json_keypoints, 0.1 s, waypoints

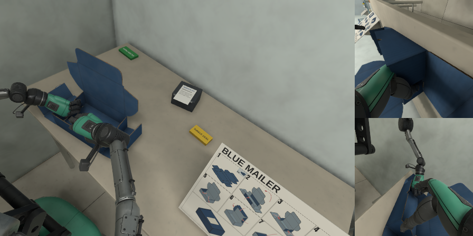R 369 -87 134, 20 33 -92, -10 94 32, 96, tips 15 -12 123, 21 106 124, 4 106 125, -13 107 122, -28 105 102. L 489 132 29, 83 7 -56, 8 97 24, 0, tips 15 -39 124, 21 -53 126, 5 -49 124, -12 -45 120, -27 -49 110. Base. Camera 136 -512 775, 59 25 -76, 52 -84 13
{"right": {"points": [344.6, -126.1, 244.5, 374.3, -141.4, 115.5, 362.9, -31.9, 152.1], "thumb": [15.3, -12.0, 123.1], "index": [21.0, 105.9, 124.1], "middle": [3.7, 106.3, 125.2], "ring": [-12.7, 106.5, 121.9], "little": [-28.1, 104.6, 102.1]}, "left": {"points": [389.9, 123.3, 96.7, 489.7, 141.7, 31.9, 488.2, 122.3, 27.1], "thumb": [15.5, -39.3, 123.6], "index": [21.0, -53.2, 126.0], "middle": [4.7, -49.4, 123.9], "ring": [-11.6, -45.0, 120.0], "little": [-27.4, -48.8, 109.6]}, "base": [0.0, 0.0, 0.000]}

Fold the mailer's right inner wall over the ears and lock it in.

{"right": {"points": [367.3, -195.2, 255.0, 395.4, -200.9, 124.8, 381.5, -94.5, 168.9], "thumb": [15.3, -11.2, 123.0], "index": [21.3, 106.0, 123.6], "middle": [3.9, 106.9, 125.0], "ring": [-13.1, 106.7, 121.9], "little": [-27.9, 103.8, 102.5]}, "left": {"points": [387.3, 125.4, 87.2, 488.0, 143.5, 23.7, 486.4, 124.0, 18.9], "thumb": [17.5, -69.8, 108.3], "index": [19.4, -33.2, 116.9], "middle": [4.9, -44.3, 121.5], "ring": [-11.3, -43.9, 119.6], "little": [-27.2, -49.6, 109.6]}}
